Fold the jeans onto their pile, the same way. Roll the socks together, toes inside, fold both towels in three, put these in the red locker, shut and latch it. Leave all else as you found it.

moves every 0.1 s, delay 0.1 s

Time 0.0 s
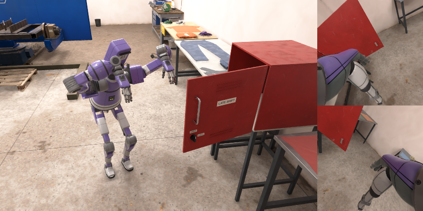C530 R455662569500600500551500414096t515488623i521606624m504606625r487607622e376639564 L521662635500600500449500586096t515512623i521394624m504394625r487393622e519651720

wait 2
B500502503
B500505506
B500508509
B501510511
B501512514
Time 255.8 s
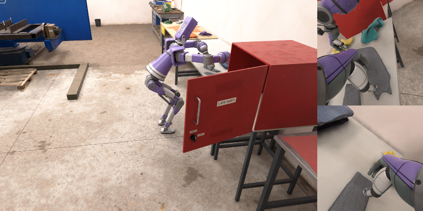C530 R710723810498600500599502514041t515519625i521575626m504575625r488576622e621670771 L641722844501600499436501577042t515482624i521425625m504425625r488425622e619677938

R500514500 L500513500
hold
L500500501
hold
hold
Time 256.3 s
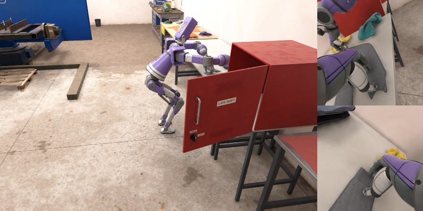C530 R711727810499600500599501513041t515519625i521575626m504575625r488576622e621672771 L641727844502600499436502577042t515482624i521425625m504425625r488424622e619679939

hold
R500500500 L500501500
R500502500 L500502500
R500503500 L500503500
R500503500 L500503500
R500503500 L500503500
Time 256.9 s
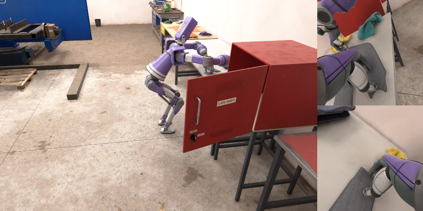C530 R711728810499600500599501513041t515519625i521575626m504575625r488576622e621672771 L641728844502600499436502577042t515482624i521425625m504425625r488424622e619680939

R500503500 L500503500
R500504500 L500503500
hold
Rm500501500 L501503500t501500500
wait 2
L500503500
Li500499501
Rm500501501 Lt501499501
hold
Ri500501500
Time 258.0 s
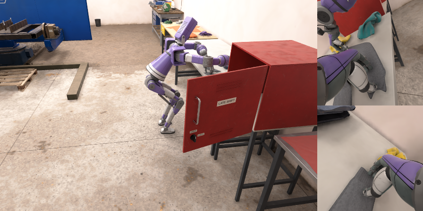C530 R711728810500600500599500513042t515518625i521575625m504575625r488576622e621672771 L641728844502600499436502577042t514482625i521425626m504425625r488424622e619680938

Lt502499500
R499504500t501504500i500498500m500499500r500495500 L501503500t501496499i500503499r500504500
R498504500t501510498i500494499m500497499r500494500 L501502499t501489498i500507499m500502500r500507500
R498504499t501517497i500491499m500495499r500495500 L502502498t501483497i500510498m500504499
R497503499t501516496i500490498m500495499r500497500 L502502498t501484496i500510498m500505499
R497503499t501512498i500493499m500495500r500497500 L502502498t501488497i500508498m500505499r500503500
R497503499t500507498i500494499m500495500r500496500 L501502498i500506499m500504500r500504500
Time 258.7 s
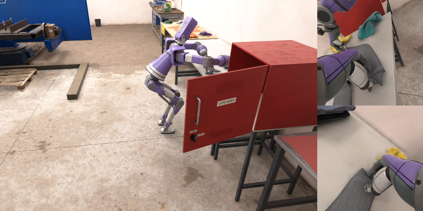C530 R710729810499600500599501513017t516535621i521565624m504569624r488569622e620672770 L642729843502600499436502577017t516464621i521435624m504430624r488431622e619681938

R497503500t500505499i500495499m500496500r500496500 L501502498t500496500i500505500m500503500r500504500
R497503500t500504499i500495499m500496500r500495500 L502502499t500497500i500504500m500503500r500503500
R498503500t500503500 L502502499t500496499i499504499m500503500r500503500
R498503499t500503499i500497500m500498500r500497500 L502502498t500496499i499504499m500503500r500504500
R497504499t500503499i500497500m500498500r500497500
